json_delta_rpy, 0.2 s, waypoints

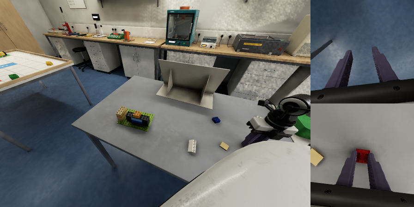R 132 -554 19, 0 0 -100, -63 -77 0, 25. L 432 473 122, 0 0 -100, -38 93 0, 45. Base. Head -30 41. Camera 143 -42 497, 65 -37 -66, -50 -87 0

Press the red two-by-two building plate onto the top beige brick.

{"right": {"position": {"x": 1.9, "y": 2.4, "z": 3.5}, "rotation": {"roll": -0.1, "pitch": 0.0, "yaw": 0.0}, "grip": 0.00}, "left": {"position": {"x": 0.0, "y": 0.0, "z": 0.1}, "rotation": {"roll": 0.0, "pitch": 0.0, "yaw": 0.1}}, "head": {"pan": 0.1, "tilt": 0.0}}
